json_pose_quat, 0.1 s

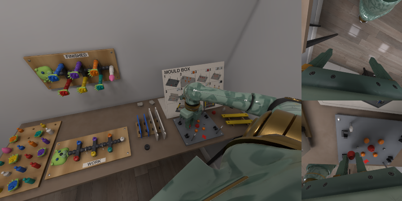R 285 -418 63, -20 2 -98, -4 -100 -1, 22. L 252 436 130, 2 -2 -100, -99 13 -2, 110. Base. Head -36 44. Camera 131 -48 580, 58 -42 -70, -59 -81 0
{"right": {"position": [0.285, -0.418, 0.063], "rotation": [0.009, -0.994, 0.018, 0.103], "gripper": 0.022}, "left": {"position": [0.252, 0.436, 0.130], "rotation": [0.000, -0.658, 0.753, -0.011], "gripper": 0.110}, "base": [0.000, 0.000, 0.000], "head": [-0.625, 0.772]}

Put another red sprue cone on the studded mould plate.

{"right": {"position": [0.282, -0.438, 0.050], "rotation": [0.009, -0.993, 0.045, 0.105], "gripper": 0.016}}
